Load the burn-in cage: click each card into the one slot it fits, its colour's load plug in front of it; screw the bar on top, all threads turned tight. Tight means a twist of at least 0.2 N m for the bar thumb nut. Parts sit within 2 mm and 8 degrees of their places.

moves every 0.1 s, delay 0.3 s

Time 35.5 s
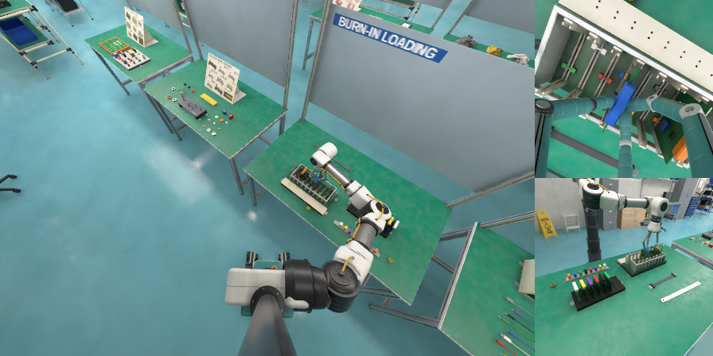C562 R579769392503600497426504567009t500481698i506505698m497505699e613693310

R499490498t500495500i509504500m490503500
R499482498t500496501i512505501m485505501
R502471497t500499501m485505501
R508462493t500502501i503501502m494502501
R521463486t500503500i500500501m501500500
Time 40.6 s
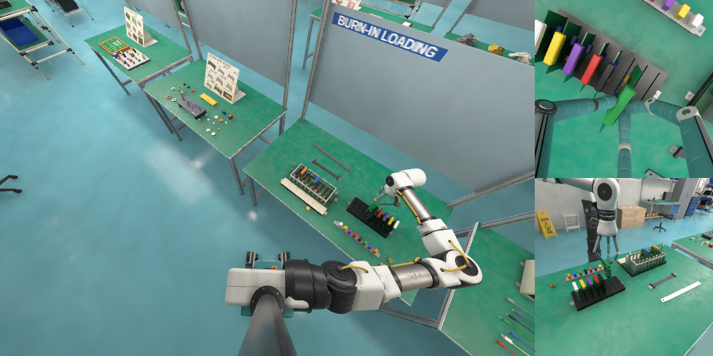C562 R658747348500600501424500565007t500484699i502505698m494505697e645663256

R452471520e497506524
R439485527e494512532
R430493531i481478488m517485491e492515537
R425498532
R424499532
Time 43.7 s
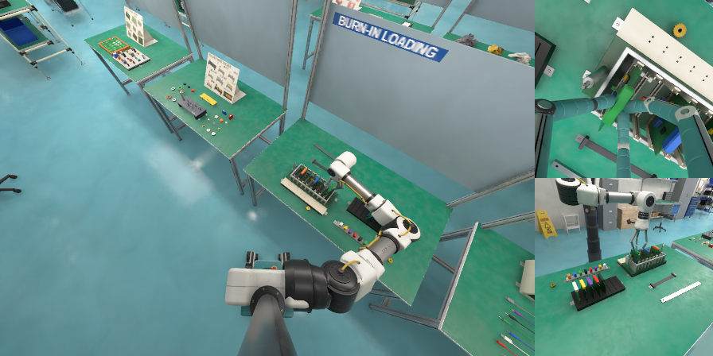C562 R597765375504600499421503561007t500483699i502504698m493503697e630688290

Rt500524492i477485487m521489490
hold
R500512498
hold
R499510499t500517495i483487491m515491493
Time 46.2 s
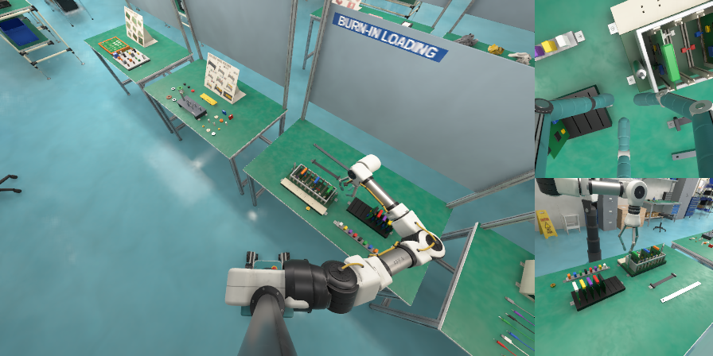C562 R621754362502600499517500599028t500480699i518510699m482510700e640678273

R538499479501553500500
R538498479501553500500
R538498479501553500500
R539498479501553500500
R538498479501553500500
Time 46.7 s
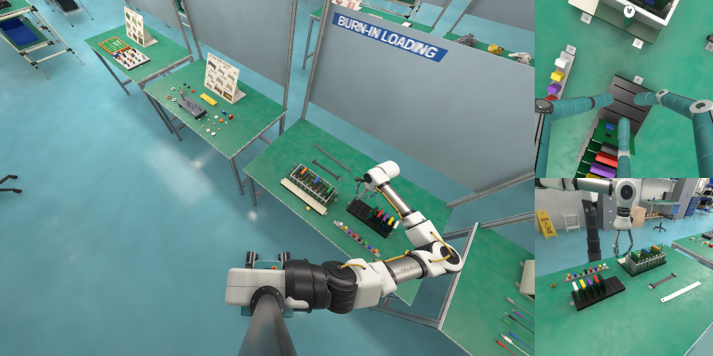C562 R638754354501600499582500557029t500479700i518510699m482511700e643672263

R539498479501553500500
R538500479501552500500
R538504480501551500500
R533514482500546500500
R527525485500539500500
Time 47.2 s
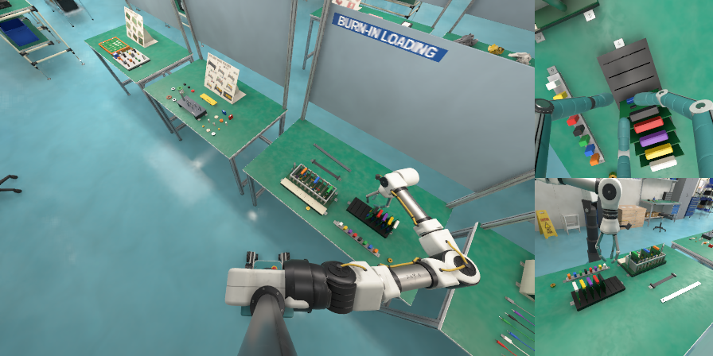C562 R655754346500600500598500481029t500479700i518510699m482511700e645665255

R517537490500525500500
R508543494500513500500
R502539497
R499529499
R499516499
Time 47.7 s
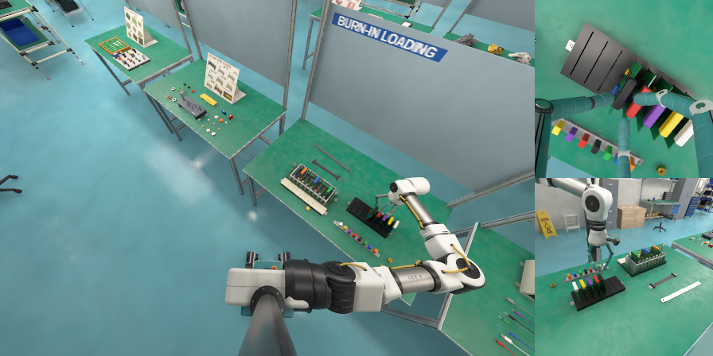C562 R666766341499600500576500435029t500479700i518510699m482511700e645666255

hold
hold
hold
hold
Rt500506500i496498500m505497500
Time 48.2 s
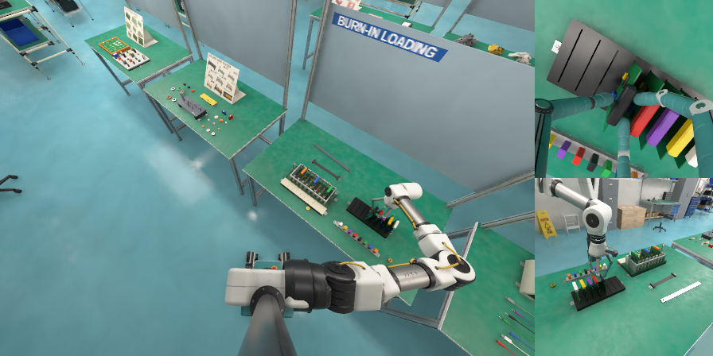C562 R666774341500600500575500434029t500479700i518510699m482511700e644669256

hold
Rt500506500i496498501m505497500
Rt500501499i496497500m501499499
Ri495497500m500499500
Ri495496499
Rt500501500i495496500
Ri495496500
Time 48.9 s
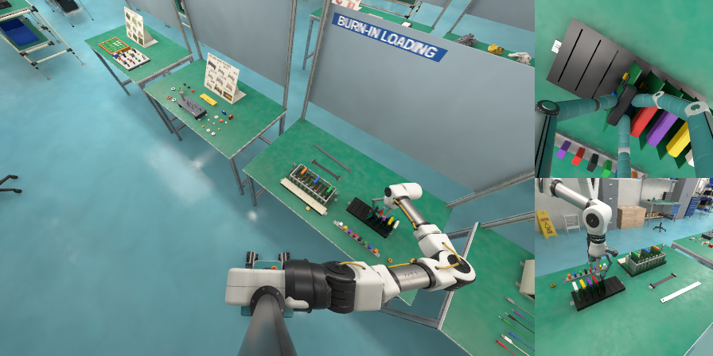C562 R666774341500600500575500434019t500483700i513508700m486508700e644669256

Rt500501500i494496500
Ri493495499
Rt500503499i496497498m503499499
Rt500511496i487491493m513493495
Rt500519493i478486488m522488490
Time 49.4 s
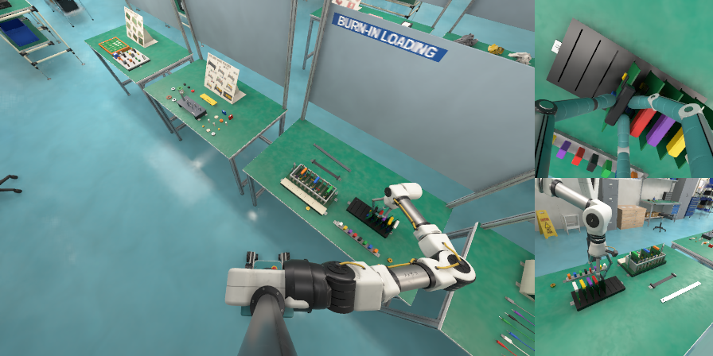C562 R666774341500600500575500434017t500482700i508506701m486508700e644669256

Rt500524491i473482485m524485488
R499493499i476481486m519486490
R499483499m518485491
R499466499t500522492
R498448498i478481487m517485491
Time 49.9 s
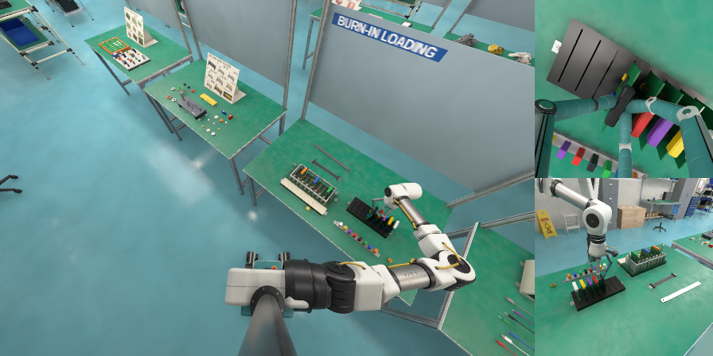C562 R666774341500600500576500434007t500484699i503506699m494506697e644669256

R498433499
R498424499
R493426502500496500500i480480487
R485437507500488500500
R473454515500477500500
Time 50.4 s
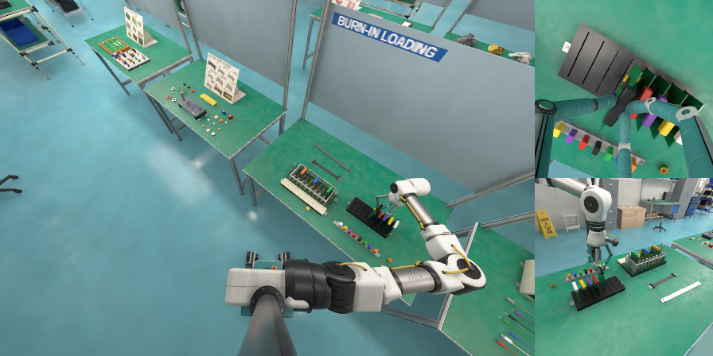C562 R666756341500600500575500434007t500484699i502505699m494505697e645661252

R459471524499464500500i480479487
R448485531499455500500e497521529
R441493535499449500500i481478487m517485491
R439496537500447500500
R439498536500446500500
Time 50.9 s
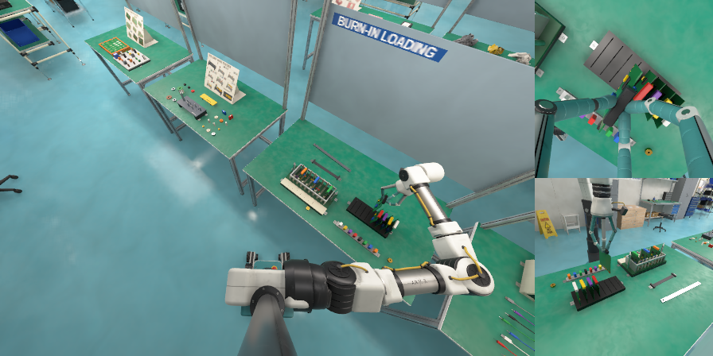C562 R656735347500600500592500460007t500484699i502505699m494505697e645663256

R439499536500446500500
R439499536500446500500
R438498537500446500500t500523491i482477487m516485491
R439498537500446500500e479517547
R439498536500446500500e476514548
